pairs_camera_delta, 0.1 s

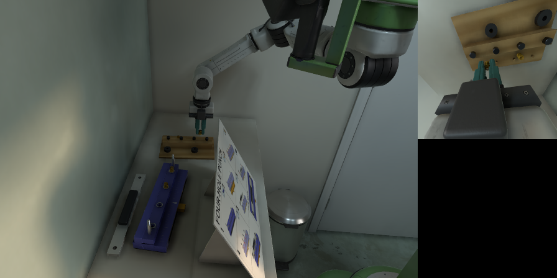R -36 -36 1260, -6 82 57, -100 -4 -5, 12. Base. Camera 769, 5 -82 -57

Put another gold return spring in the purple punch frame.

position x=-10 y=-5 z=-51 rotation rx=-0.1 ry=+0.0 rz=-0.2 grip=-12 | base forward=+0 left=+0 turn_left=+0.0
